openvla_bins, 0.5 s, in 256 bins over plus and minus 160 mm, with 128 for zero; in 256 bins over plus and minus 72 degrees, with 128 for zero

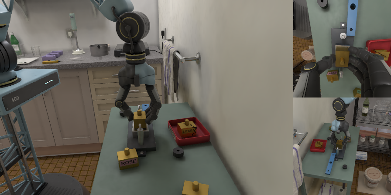R -24 55 696, 5 92 39, 100 -6 2, 34, tips 0 -29 176, 30 27 178, 0 28 178, -30 27 178. Camera 403, -5 -92 -38

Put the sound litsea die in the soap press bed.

129 137 131 128 128 128 31 128 128 128 128 128 128 128 128 128 128 128 128
